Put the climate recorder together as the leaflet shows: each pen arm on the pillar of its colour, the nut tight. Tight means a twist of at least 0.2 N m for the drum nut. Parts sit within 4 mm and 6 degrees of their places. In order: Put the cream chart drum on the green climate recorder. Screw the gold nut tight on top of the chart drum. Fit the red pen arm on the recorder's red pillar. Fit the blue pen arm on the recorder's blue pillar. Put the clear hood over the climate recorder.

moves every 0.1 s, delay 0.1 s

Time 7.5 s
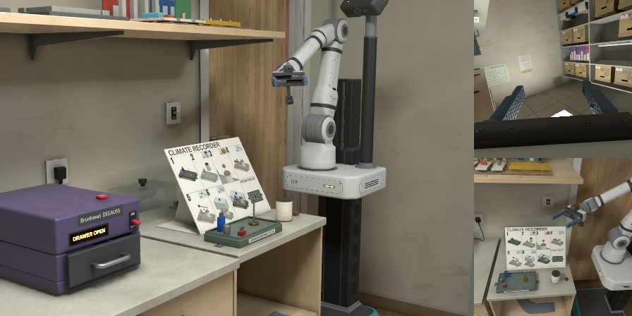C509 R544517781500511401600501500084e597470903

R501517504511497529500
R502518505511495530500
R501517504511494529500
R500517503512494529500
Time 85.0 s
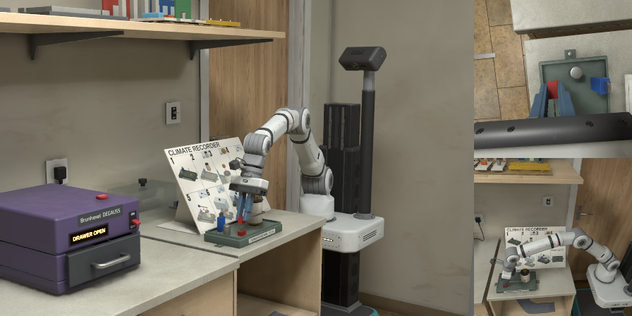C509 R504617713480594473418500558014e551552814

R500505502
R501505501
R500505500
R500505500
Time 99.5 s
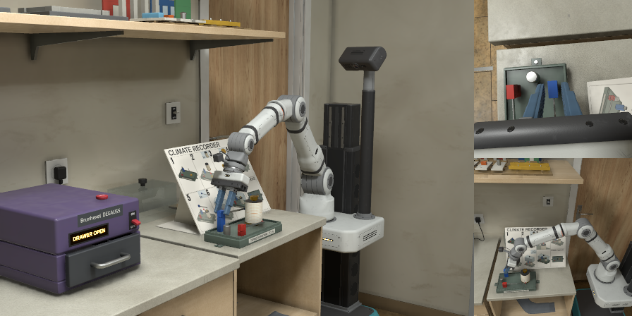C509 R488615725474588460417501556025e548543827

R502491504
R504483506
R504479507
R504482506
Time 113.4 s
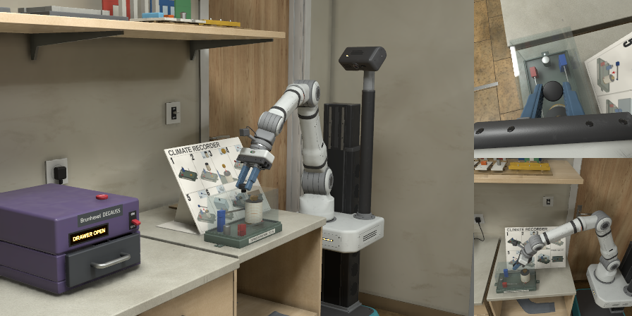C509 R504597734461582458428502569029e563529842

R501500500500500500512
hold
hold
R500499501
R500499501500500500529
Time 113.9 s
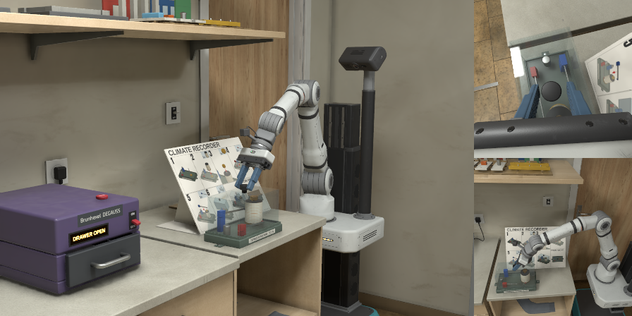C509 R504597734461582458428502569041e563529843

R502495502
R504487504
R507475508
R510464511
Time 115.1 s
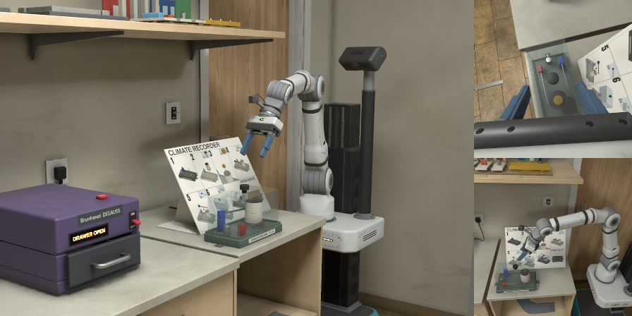C509 R511572742461582458428502569070e569524853

hold
hold
hold
hold
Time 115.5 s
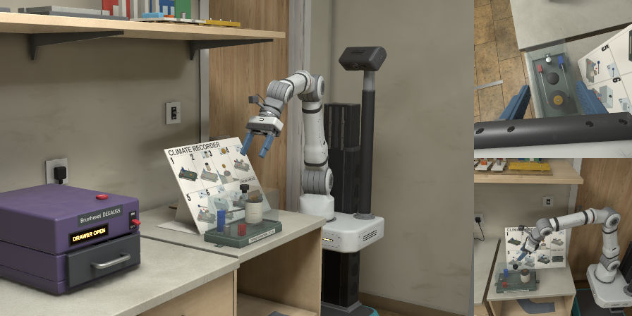C509 R511572742461582458428502569070e568524853

hold
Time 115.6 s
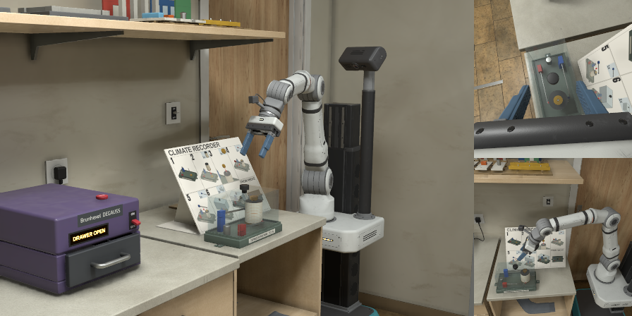C509 R511572742461582458428502569070e568524853

hold
hold
hold
hold
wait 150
done
